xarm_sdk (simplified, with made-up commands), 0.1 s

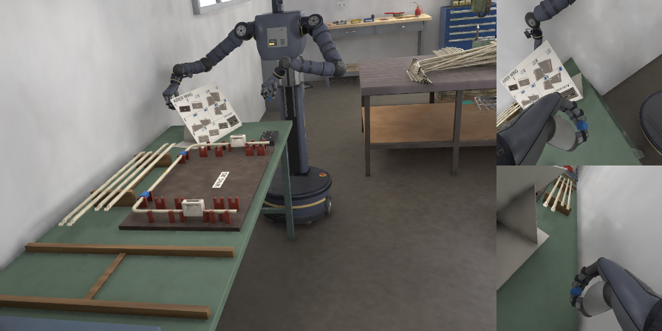R 542 -540 953, 0 0 -100, 96 -27 0, 11, tips 15 32 124, 24 58 125, 7 59 125, -10 43 56, -22 42 51. L 390 3 952, 0 0 -100, -12 99 0, 12, tips 15 -32 124, 23 -59 125, 6 -58 125, -10 -42 57, -22 -41 51. Base. Camera 2790 751 1562, -86 -34 -37, -32 94 -11
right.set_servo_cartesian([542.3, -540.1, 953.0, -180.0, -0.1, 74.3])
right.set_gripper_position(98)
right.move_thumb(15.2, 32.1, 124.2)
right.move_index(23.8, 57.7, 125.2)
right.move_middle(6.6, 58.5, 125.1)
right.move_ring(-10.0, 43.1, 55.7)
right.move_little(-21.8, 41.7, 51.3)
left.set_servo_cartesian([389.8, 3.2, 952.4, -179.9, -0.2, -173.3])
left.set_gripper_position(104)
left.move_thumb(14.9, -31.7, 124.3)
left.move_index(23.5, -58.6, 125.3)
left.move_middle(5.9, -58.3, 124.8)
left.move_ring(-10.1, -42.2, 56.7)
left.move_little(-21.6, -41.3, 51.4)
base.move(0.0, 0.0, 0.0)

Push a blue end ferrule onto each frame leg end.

right.set_servo_cartesian([542.0, -540.1, 953.2, -180.0, -0.1, 74.3])
right.set_gripper_position(0)
right.move_thumb(16.9, 43.3, 121.1)
right.move_index(22.4, 50.8, 122.6)
right.move_middle(5.8, 53.6, 122.7)
right.move_ring(-10.3, 42.6, 55.9)
right.move_little(-21.3, 41.3, 51.7)
left.set_servo_cartesian([389.5, 3.2, 952.3, -179.9, -0.2, -173.3])
left.set_gripper_position(0)
left.move_thumb(15.3, -39.1, 122.2)
left.move_index(22.7, -54.6, 123.9)
left.move_middle(6.5, -55.0, 123.3)
left.move_ring(-10.1, -42.7, 56.4)
left.move_little(-20.9, -41.2, 51.5)
base.move(-15.7, -0.1, 0.6)
